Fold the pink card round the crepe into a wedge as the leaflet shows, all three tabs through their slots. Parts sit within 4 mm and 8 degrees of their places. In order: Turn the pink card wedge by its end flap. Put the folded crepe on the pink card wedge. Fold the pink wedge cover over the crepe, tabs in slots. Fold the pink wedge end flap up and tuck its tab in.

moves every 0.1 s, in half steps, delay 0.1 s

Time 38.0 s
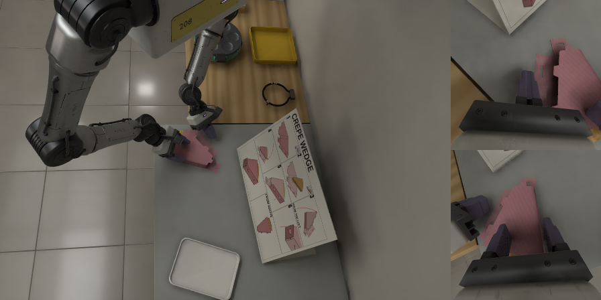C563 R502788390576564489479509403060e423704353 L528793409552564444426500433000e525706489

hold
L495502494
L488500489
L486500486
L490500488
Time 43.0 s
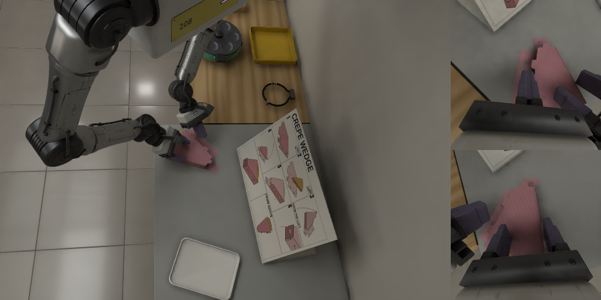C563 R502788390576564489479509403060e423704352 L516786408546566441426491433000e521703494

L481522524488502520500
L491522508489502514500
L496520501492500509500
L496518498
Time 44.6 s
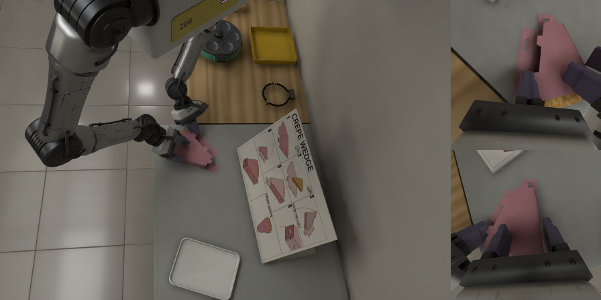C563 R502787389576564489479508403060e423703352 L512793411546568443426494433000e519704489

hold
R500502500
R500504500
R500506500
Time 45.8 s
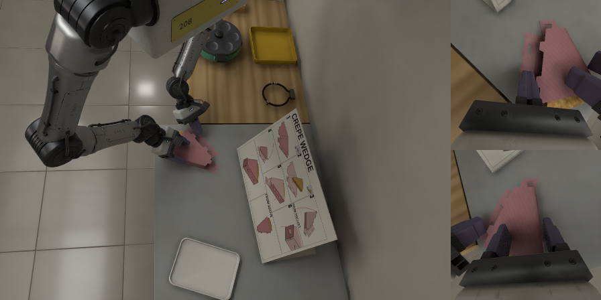C563 R502788389576564489479509403060e423703352 L517790412548567444426497433000e520704492

R500506497 L563498480499500493500
L550504482499500493500
L531508488
L511514494499500498500
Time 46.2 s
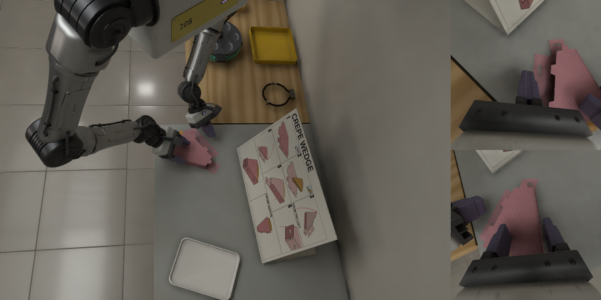C563 R502788389576564489479509403060e423703352 L527791409551565443425500433000e525705491

L502516496
hold
L497504500
hold
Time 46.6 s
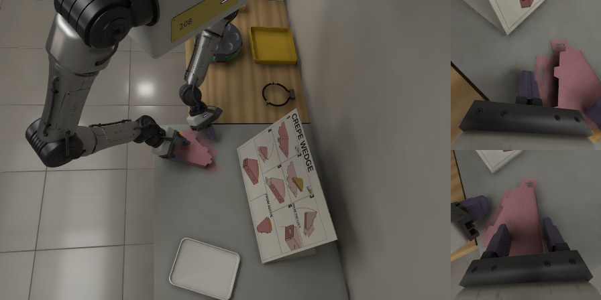C563 R502788389576564489479509403060e423703352 L528793408551564443426500433000e525706489

hold
L492500496
L485500491
L484500490
L491500492
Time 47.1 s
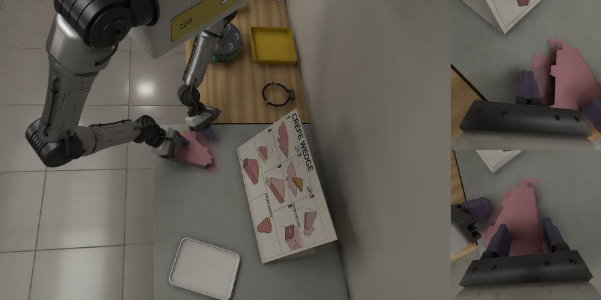C563 R502788389576564490479509403060e423703352 L525793407551564443426500433000e524706487

hold
L495498497
L495494497
L495492497
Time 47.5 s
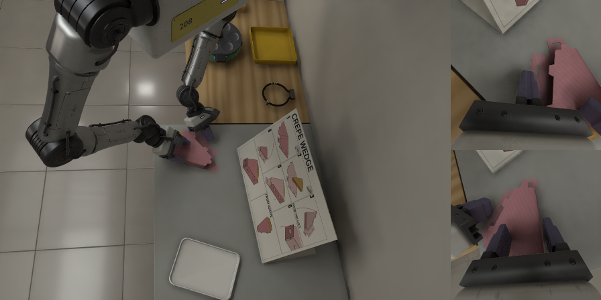C563 R502788389576564490479509403060e423703352 L525792407551564443426500433000e524706487

L495490497
L493488495
L493486495
L493488495
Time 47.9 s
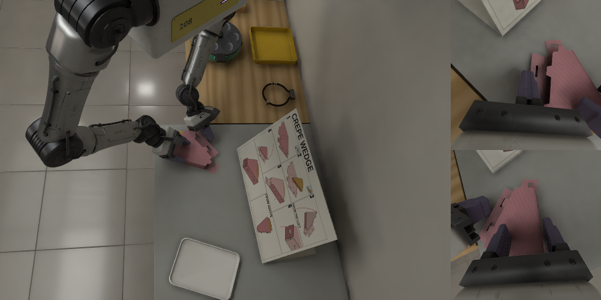C563 R502788389576564490479509403060e423703352 L525790406551565443426500433000e523705489

L492488494
L493490495
L499498498
L505508506
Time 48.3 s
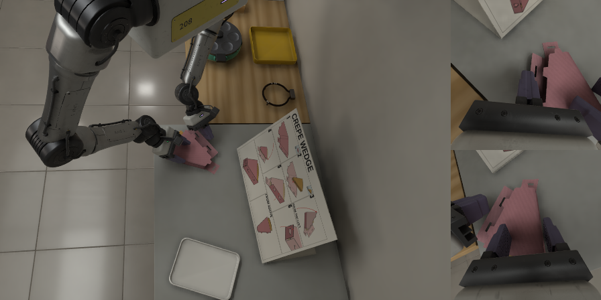C563 R502788389576564490479509403060e423703352 L524789406551564443426500433000e523705489

L508516506
L508518506
L504512505
L501504502
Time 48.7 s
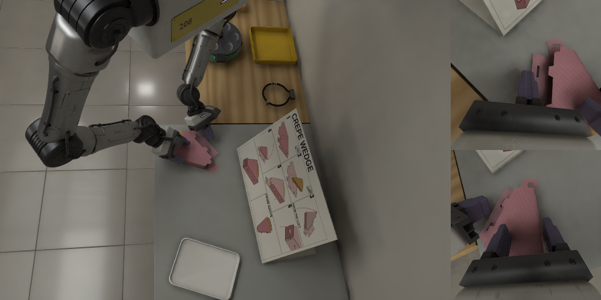C563 R502788389576564489479509403060e423703352 L526792407551564443425500433000e524706489

hold
hold
L499502498
L495504497
L495504497
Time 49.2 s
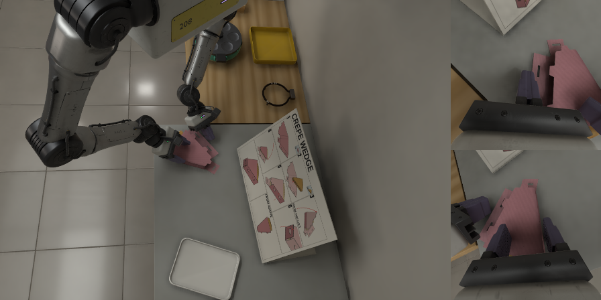C563 R502788389576564489479509403060e423703352 L525792407551564443425500433000e524706488

L495500497
L497496497
L497494497
L496490495
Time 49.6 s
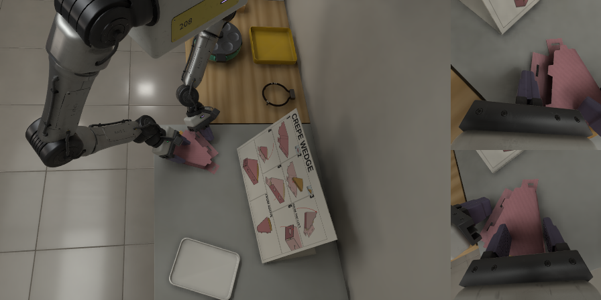C563 R502788389576564490479509403060e423703352 L525792406551564443426500433000e523706488

L495488497
L493486495
L492486494
L491486492
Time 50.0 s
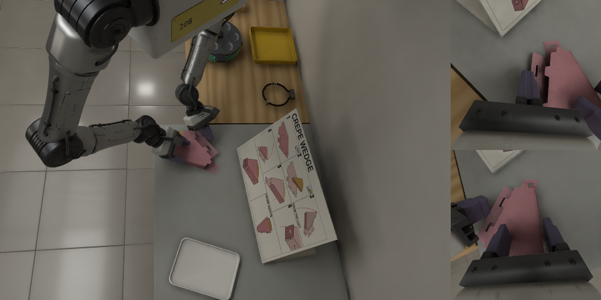C563 R502788389576564490479509403060e423703352 L524789406551565443426500433000e523705489

L490486490
L487486487
R497504497 L483488485
L482492484
